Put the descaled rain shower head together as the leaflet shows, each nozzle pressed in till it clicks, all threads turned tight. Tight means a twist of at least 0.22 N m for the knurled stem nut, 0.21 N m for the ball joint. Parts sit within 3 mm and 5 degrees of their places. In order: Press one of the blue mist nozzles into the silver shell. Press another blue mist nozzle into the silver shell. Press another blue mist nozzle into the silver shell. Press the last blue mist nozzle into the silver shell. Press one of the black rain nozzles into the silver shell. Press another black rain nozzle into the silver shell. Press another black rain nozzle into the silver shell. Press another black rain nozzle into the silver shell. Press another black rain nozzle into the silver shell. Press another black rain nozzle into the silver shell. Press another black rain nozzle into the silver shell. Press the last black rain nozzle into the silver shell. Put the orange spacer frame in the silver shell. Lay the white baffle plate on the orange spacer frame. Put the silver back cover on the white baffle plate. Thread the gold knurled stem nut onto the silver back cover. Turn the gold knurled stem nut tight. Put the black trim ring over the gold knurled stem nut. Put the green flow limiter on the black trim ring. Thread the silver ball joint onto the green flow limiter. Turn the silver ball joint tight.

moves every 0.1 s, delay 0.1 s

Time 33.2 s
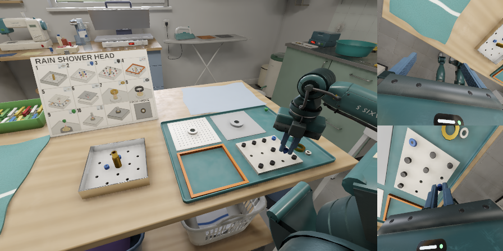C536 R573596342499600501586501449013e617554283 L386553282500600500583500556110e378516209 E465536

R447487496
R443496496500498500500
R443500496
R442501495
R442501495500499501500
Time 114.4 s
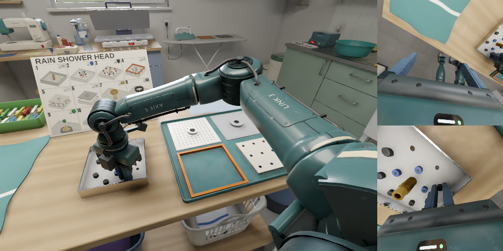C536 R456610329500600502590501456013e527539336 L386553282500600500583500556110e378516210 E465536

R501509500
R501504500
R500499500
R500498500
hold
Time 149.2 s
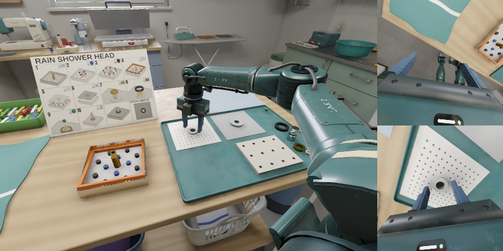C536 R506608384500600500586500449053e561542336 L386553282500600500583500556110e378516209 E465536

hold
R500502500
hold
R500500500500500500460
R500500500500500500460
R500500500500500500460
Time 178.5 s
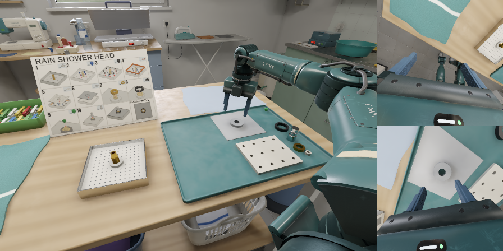C536 R549596396499600499586500448070e580542329 L386553282500600500583500556110e378516209 E465536

R503510502
Re500498499
hold
hold
hold
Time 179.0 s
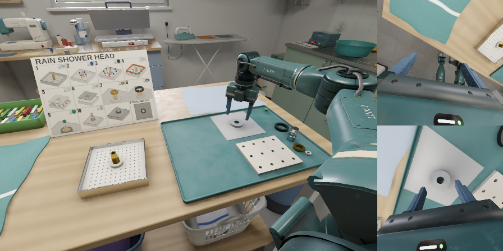C536 R551601397499600500586500449070e580543329 L386553282500600500583500556110e378516209 E465536

hold
R501507501
R502515501
R502519501
R502519501
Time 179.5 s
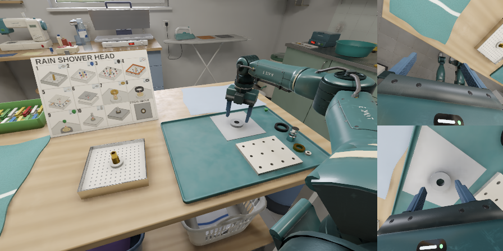C536 R552605397500600500586500448070e579544329 L386554282500600500583500556110e378517209 E465536

R501515501501500500500
R500510500
R500504500
hold
R500500500
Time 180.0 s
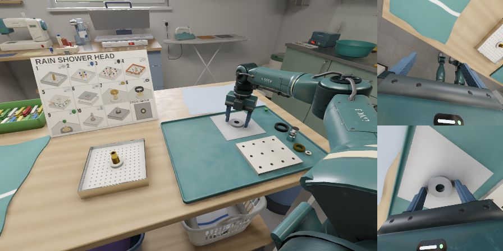C536 R552610398500600500586501449070e579546329 L386554282500600500583500556110e378517209 E465536

R500500500500500500460
R500500500500500500460
R500500500500500500460
R500500500500500500460
R500499500500500500490
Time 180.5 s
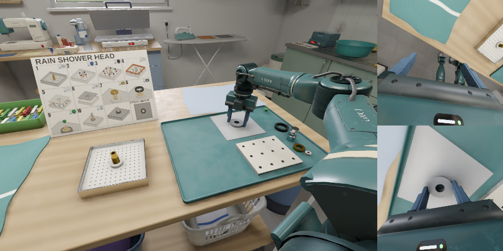C536 R552610398500600500586501449055e579546329 L386554282500600500583500556110e378517209 E465536

R500491500500500500490
R499479500500500500490
R496464498
R490456494
R477460488
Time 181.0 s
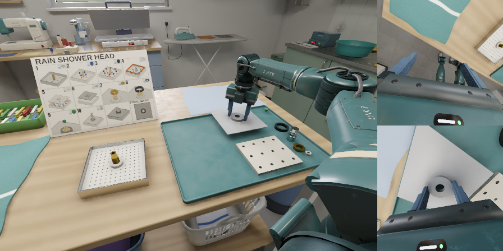C536 R551600397500600501586501448055e580544328 L386554282500600500583500556110e378516209 E465536

R465470481
R456484477500501500500
R452493475500501500500e493495503
R451499473e489494505
R451500474
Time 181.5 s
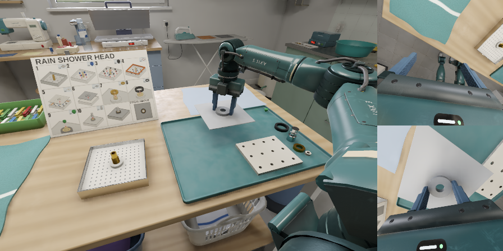C536 R531590387500600501585500448055e579540329 L386554282500600500583500556110e378517209 E465536

R451500474500501500500
R451500474
R452500473
R451499473
R451499473
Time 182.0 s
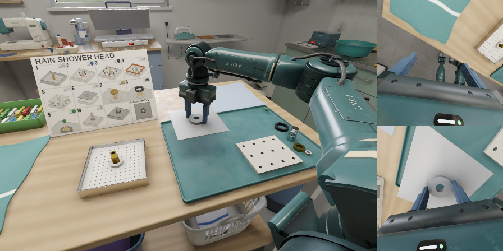C536 R506590373500600501585500447055e569538333 L386553282500600500583500556110e378516209 E465536

R451500474500501500500
R451500474e467495506
R452499474500501501500e464494505
R451499473
R451500473
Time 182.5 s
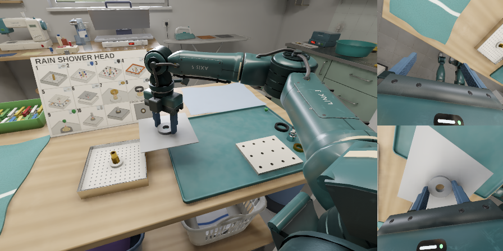C536 R480590360500600501584501445055e553536336 L386553282500600500583500556110e378516209 E465536

R451500473500501500500
R452499474
R454500474
R457501476
R465504480
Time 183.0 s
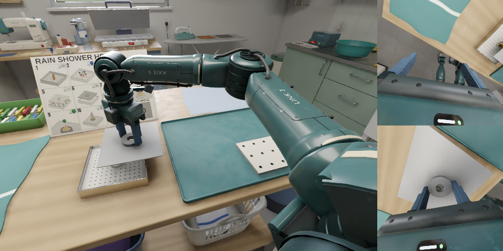C536 R456590347500600502583501444055e531535336 L386553282500600500583500556110e378516209 E465536

R472506485
R483508491500501500500
R492507496
R497505498
hold
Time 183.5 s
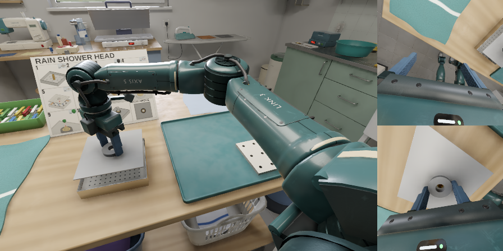C536 R445593342501600502583501444055e518537333 L386553282500600500583500556110e378516209 E465536

hold
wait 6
R501500500499499501500
R501502500498499502500
R501507499
R500511499
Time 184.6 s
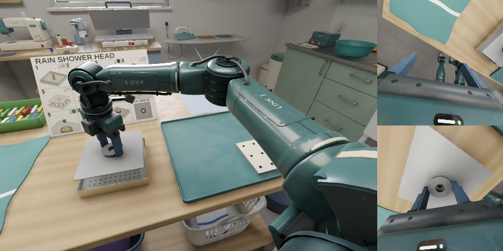C536 R445594342499600500583501445055e519538333 L386553282500600500583500556110e378516209 E465536

R500512499
R500512500
R500513500
R500513500
R500510500
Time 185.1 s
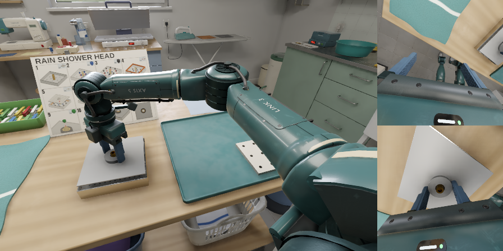C536 R445600341499600500583501445055e519541333 L386553282500600500583500556110e378516209 E465536

R500507500
R499504500
R498501501
R500501500
R503501498
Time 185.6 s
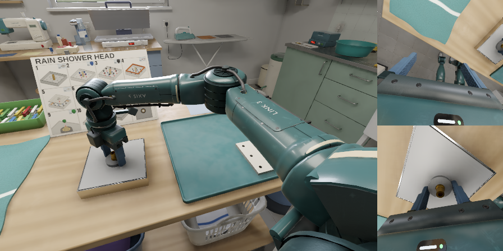C536 R445603342499600500583501444055e519543333 L386553282500600500583500556110e378516209 E465536

R503501499
R500501500
hold
hold
hold
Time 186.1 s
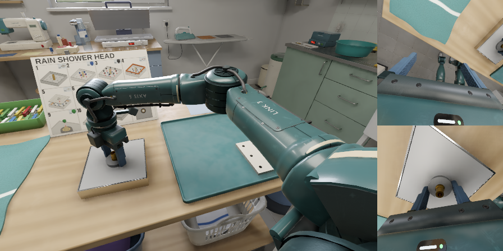C536 R445603341499600500583501445055e519543333 L386553282500600500583500556110e378516209 E465536

R500500500
hold
hold
hold
R500500500500500500510
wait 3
R500497500
R500488500
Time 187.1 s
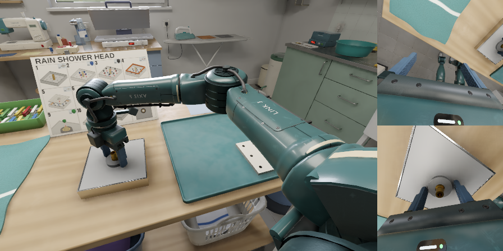C536 R445604341499600500583501445065e519543333 L386553282500600500583500556110e378516209 E465536

R506478501500502500484
R519472504500506500500
R534475506500511500500
R546485507500515500500
R554495508500517500500
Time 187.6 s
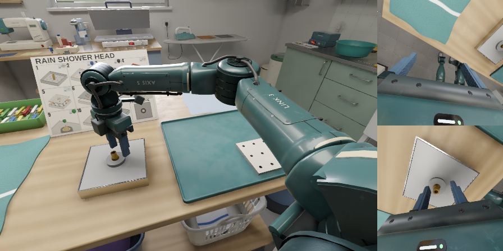C536 R453593342498600500578501438049e527538335 L386553282500600500583500556110e378516209 E465536

R556500509499518500500
R556501509499518499500
R557501508500518499500
R557500508500518499500
R556500508499517499500e551501488
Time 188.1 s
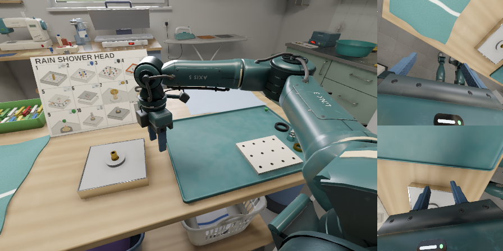C536 R481592346498600501555501417049e555538336 L386553282500600500583500556110e378516209 E465536

R556500509499517499500e551500484
R557500508500518499500
R557500508500518499500
R557500508500518499500
R556500508500518499500
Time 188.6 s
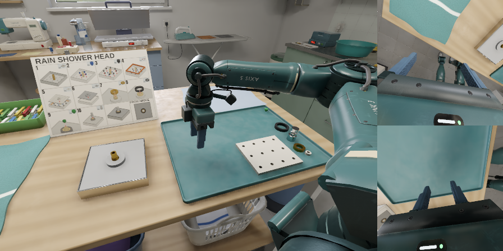C536 R510593349499600500526501403049e582539327 L386553282500600500583500556110e378516209 E465536

R557500508500518499500
R556500508499517500500
R556500508499517500500
R556500508500518499500
R557500507500518499500
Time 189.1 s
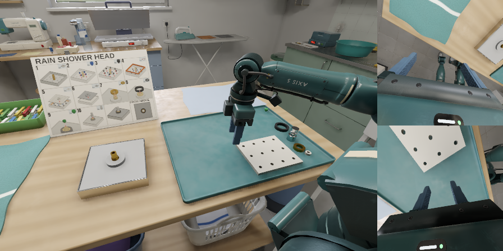C536 R539593353498600500494500400049e601543312 L386553282500600500583500556110e378516209 E465536

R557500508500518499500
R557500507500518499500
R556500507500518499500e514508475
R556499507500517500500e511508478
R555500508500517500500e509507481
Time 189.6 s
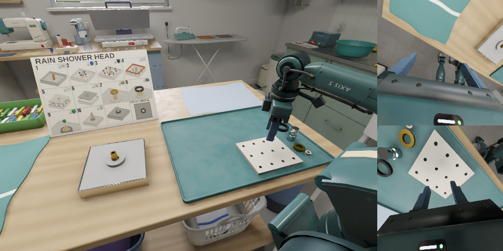C536 R569592356499600500463500407049e612546297 L386553282500600500583500556110e378516209 E465536

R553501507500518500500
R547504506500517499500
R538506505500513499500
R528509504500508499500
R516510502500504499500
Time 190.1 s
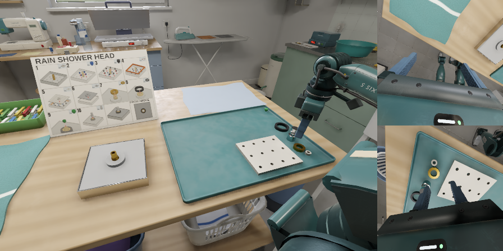C536 R594594359499600500437499422049e616548289 L386553282500600500583500556110e378516209 E465536

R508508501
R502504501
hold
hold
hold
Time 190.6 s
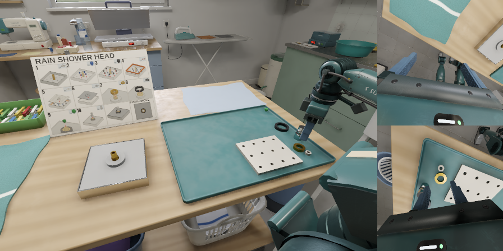C536 R599597360500600500435500424049e616548288 L386553282500600500583500556110e378516209 E465536

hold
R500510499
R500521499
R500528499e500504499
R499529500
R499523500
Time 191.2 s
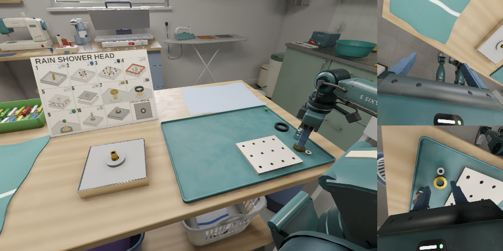C536 R598606360500600499435500424049e616548288 L386553282500600500583500556110e378516209 E465536

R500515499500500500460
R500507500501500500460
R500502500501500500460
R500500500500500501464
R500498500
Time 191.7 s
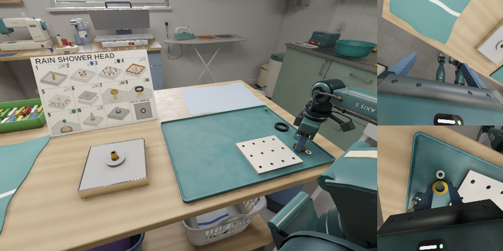C536 R598611359500600500435500424036e616548288 L386553282500600500583500556110e378516209 E465536

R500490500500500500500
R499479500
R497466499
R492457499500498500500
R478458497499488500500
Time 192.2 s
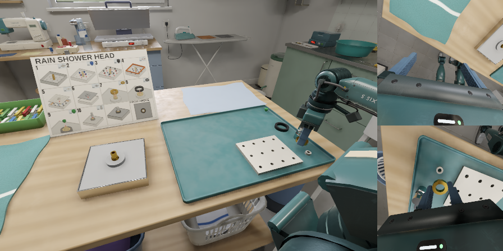C536 R597601359500600500435500424036e616548287 L386553282500600500583500556110e378516209 E465536

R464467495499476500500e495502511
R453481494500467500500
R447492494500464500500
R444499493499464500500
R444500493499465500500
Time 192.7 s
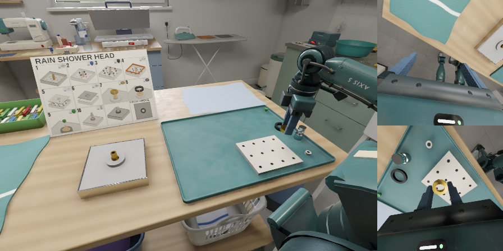C536 R576589357500600500478500402036e614547293 L386553282500600500583500556110e378516209 E465536

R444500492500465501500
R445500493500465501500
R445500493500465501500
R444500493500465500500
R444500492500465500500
